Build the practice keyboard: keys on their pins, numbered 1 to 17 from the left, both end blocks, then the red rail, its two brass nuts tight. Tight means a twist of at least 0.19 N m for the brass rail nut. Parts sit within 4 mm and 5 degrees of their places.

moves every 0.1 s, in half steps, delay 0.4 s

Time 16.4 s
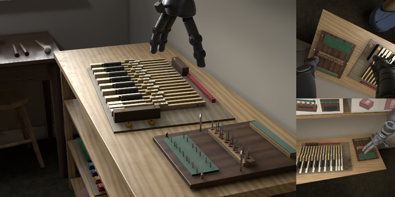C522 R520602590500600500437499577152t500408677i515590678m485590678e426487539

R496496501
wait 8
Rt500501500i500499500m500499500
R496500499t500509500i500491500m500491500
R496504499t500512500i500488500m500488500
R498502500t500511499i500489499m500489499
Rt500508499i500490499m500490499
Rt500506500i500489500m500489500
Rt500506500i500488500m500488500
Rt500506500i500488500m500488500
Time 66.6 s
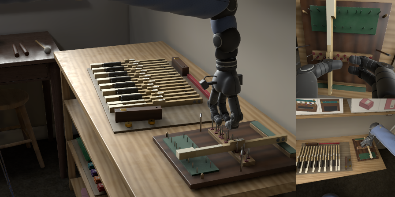C522 R556658590504600497469504595015t500480659i515517660m485517660e455540555

R439506607503504503500e517504525
R437510609e520506530
R437514609503504503500e523510533
R437516609503504503500e524510535
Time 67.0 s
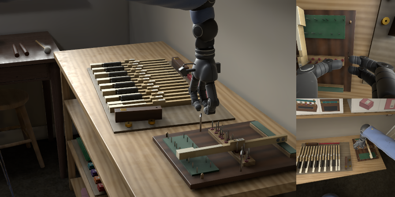C522 R542656614502600498472503596015t500480659i515517660m485517660e455538556

R439514609e525510539
R440512604502502501500e526510543
R444512597502502501500e526514545
R455508580e520508538
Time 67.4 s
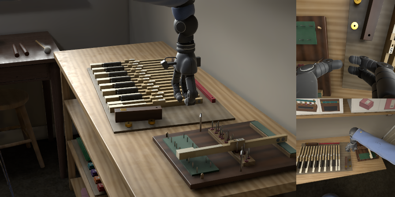C522 R529659638501600499475501597015t500480659i515517660m485517660e459539562

R464510559
R475508539
R484510525
R491508513
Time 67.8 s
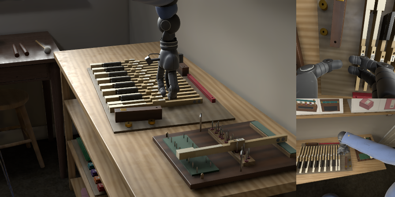C522 R516662660500600500476500597015t500480659i515517660m485517660e465540572

R495504505
hold
hold
hold
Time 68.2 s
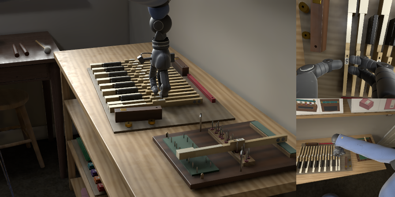C522 R510666670500600500476500597015t500480659i515517660m485517660e468541579

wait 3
R498500500
R498506500
R498512500
R498514500
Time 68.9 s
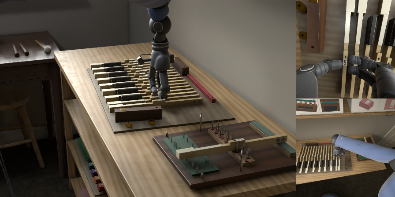C522 R510666671500600501476499597015t500480659i515517660m485517660e468542579

R498512500
R499506502
R497500503
R496498501
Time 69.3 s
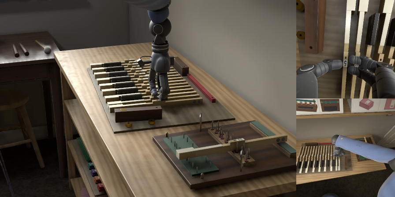C522 R510669670500600500476499597015t500480659i515517660m485517660e469543579

hold
Rt500505500i500496500m500496500
Rt500506500i500495500m500495500
Rt500505500i500495500m500495500
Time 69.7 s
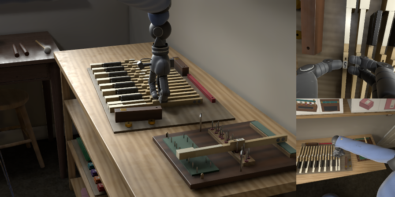C522 R510670671500600501476499597015t500480659i515517660m485517660e469544579

Rt500504500i500495500m500495500
Rt500500499i500499499m500499499
Rt500503497i500497498m500497498
Rt500506495i500495496m500495496
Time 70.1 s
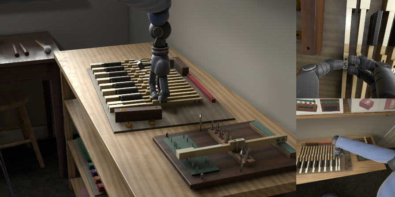C522 R510670670500600501476499597006t500485659i515514660m485514660e469544579

Rt500507495
Rt500508496i500494497m500494497
hold
hold
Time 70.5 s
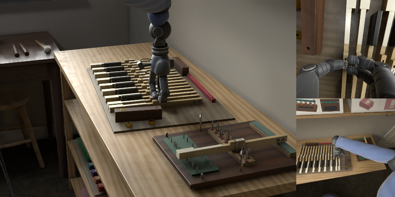C522 R510670670500600501476499597006t500485659i515513660m485513660e469544579

R498486500
R500472498
R507450486e490476486
R517436469e483466473
